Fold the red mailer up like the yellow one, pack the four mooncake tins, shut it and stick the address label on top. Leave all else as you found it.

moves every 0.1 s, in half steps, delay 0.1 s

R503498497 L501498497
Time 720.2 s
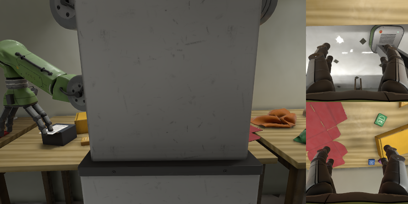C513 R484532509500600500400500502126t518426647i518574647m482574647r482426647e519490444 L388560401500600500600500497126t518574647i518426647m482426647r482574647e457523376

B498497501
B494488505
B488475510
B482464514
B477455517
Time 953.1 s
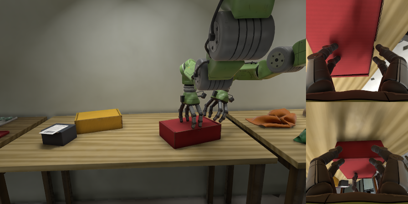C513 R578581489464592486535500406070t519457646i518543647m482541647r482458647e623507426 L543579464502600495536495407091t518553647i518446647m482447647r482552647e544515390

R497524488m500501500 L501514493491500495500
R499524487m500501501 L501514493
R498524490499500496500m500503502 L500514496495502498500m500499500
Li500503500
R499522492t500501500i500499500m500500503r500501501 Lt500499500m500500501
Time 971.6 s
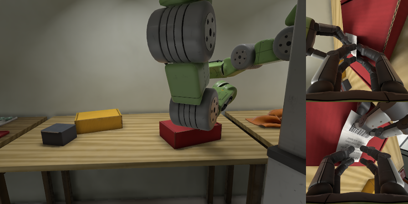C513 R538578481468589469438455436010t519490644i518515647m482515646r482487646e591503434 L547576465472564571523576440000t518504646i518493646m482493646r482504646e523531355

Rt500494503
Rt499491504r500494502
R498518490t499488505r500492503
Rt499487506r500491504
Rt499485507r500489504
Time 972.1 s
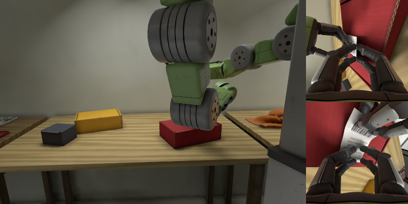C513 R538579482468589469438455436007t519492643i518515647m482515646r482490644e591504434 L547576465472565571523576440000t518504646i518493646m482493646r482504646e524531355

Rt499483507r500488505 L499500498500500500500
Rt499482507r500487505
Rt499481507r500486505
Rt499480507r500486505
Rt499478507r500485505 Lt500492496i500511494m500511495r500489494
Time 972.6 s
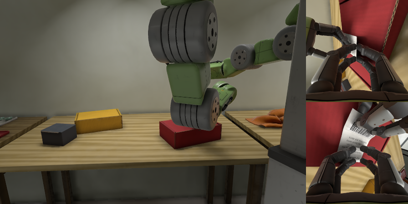C513 R538579481468589469438455436009t519491644i518515647m482515646r482489645e591503434 L547577465472565571523576439000t518504646i518493646m482493646r482504646e524531355

Rt498477507r500484505 Lt500497498i500504498m500504498r500496498
Rt498476507r500484505 Lt500501500i500499500m500499500r500501500
Rt498475507r500483505 Lt500501500i500499500m500499500r500501500
Rt498475506r500482505 Lt500502500i500498500m500498500r500502500
R501522493t498475506 Lt500502499i500497500m500497500r500502499
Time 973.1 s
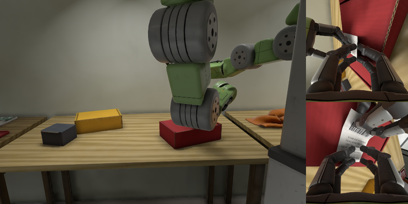C513 R537578481468589469438455436010t519489645i518515647m482515646r482487646e591503434 L547576465472565571523576440000t518507647i518491646m482491646r482507647e524531355

Rt498475506r500482504 Lt500506499i500494500m500494500r500507499
Rt498475506r500482504 Lt500511499i500491500m500490500r500511499
Lt500511499i500493501m500493501r500511499
Rr500482504 Lt500508499r500509499
Rr500481504 L499498498t500504499
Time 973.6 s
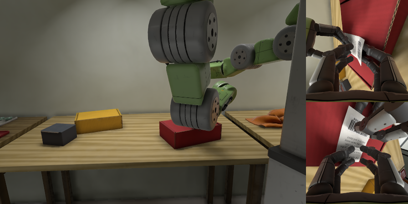C513 R537578481468589469438455436012t519488645i518515647m482515646r482486646e591503434 L546576465472565571523576440022t518520646i518483647m482483647r482519647e524531355

Rt498475505 Li500502500m500501500r500501499
Lt500494498i500508497m500508497r500492497
Rr500481505 Lt500489497i500514494m500514494r500485495
Rr500481505 Lt500487496i500516493m500516493r500482494
Rt498476506r500480505 L501498497i500511496m500511496
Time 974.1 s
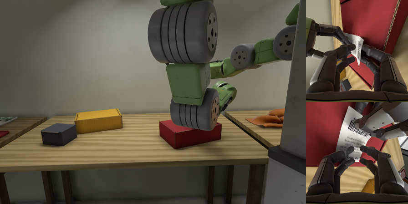C513 R537578481467589469438455436013t518486645i518515647m482515646r482486646e591503434 L546576465472565571523576440000t519512644i518496641m482495641r482510644e524531355

L504494494t500496499i500504499m500504499r500492497
L506488489t500499501i500499502m500499502r500496499
L507488486t500500501i500496502m500497502r500499500
Rr500479505 L510490481i500496502m500497502
L511492474i500497502m500498502
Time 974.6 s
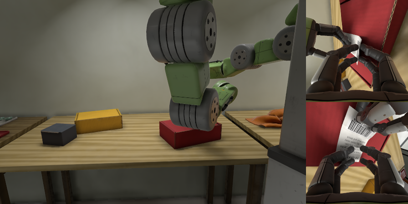C513 R537578481468589469438455436013t518487645i518515647m482515646r482486646e591503434 L547576463472565571523576440004t519514646i518494643m482493644r482512647e523531354

Rr500478505 L515492466t500498500i500498502m500498502r500497498
L511488457t500504501i500491502m500491502r500506501
L505482447t500506501i500490502m500490502r500508502
Rt499478505 L496478448500500500500
L493488473
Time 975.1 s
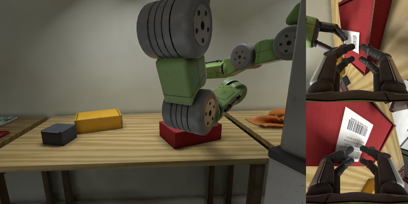C513 R537578481467589470438455435014t518485646i518515647m482515646r482484647e591503434 L549571450473564571523577440017t518517646i518485646m482484646r482516646e517530347

Rt499479505 Lr500502500
hold
R500502504500500500500t499480505
hold
Rt500484504r500484503 L501500502
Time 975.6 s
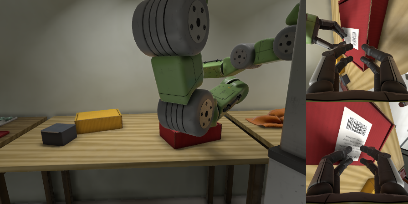C513 R536577482468590470438456435021t518478648i518515647m482515646r482478649e590503434 L549571449472564571523576440019t518518646i518483646m482483647r482517647e517530346

Rt500489503r500489502
Rt500491503r500490502
R506514498t500492502r500492502 L499500498
R510526494496500501500t500494502r500494502 L484476455
R515544488t500495502r500495502 L463442396
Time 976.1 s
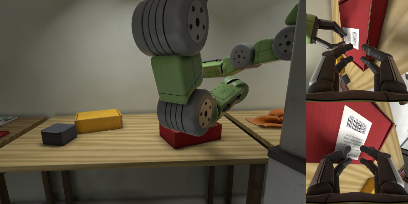C513 R537577483467589470438455436016t518483647i518515647m482515646r482482648e591503434 L547567442472565571523576440019t518518646i518483646m482483647r482517647e514529343

R512546482496498500500t500494502r500494502 L464446404
R509542479t501490503 L481476458
Rr500489503
hold
hold
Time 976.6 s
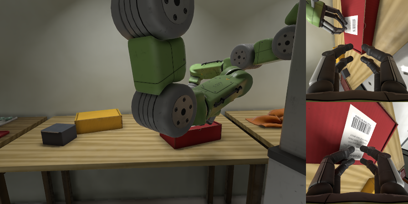C513 R538579483467590470439456435011t518488644i518515647m482515646r482487645e591504435 L543562433473564571523576440019t518518646i518483646m482483647r482517647e505525336

Rt501486505r500486505
R504534477t501485506r500485505
Rt502484506 L497500499
Rr500484505
Rt502484506
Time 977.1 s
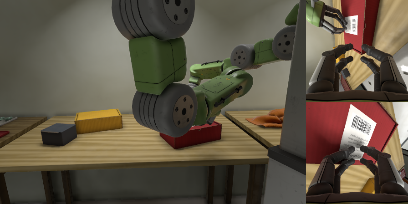C513 R538578483467590470439456435011t518488645i518515647m482515646r482486645e591503435 L543562433472564571523577440019t518518646i518483646m482483647r482517647e505525336

Rr500484505
Rt502483506
R505530481
R504514490496500500500r500484506
R510496487498500501500t501483505r500484505
R519484460498500501500
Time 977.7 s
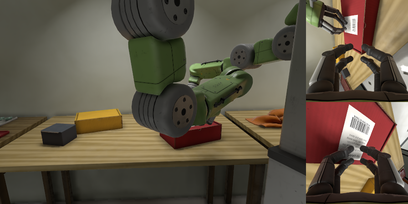C513 R538577482467590470439456435017t519482648i518515647m482515646r482481649e591503433 L543562433472565571523576440019t519518646i518483646m482483647r482517647e505526336

R527482431496500500500
R528494418495500498500t500496501r500496501
R525508428495500498500t499507498r500507498
R513524458t499512497r500512496
R503534486t499511497r500513496
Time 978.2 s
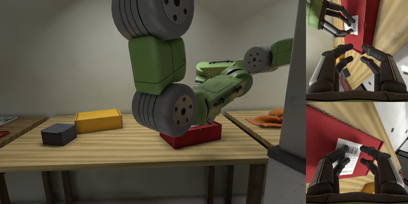C513 R544577466468589468438455436021t519478649i518515647m482515646r482478649e598506419 L543561433472564571523577440019t518518646i518483646m482483647r482517647e504525336

R499538498t500507498r500509497
R501536497t500501500r500504499 L499502503
R500530494
Rt500492504r500494503
Rt500488505r500490505
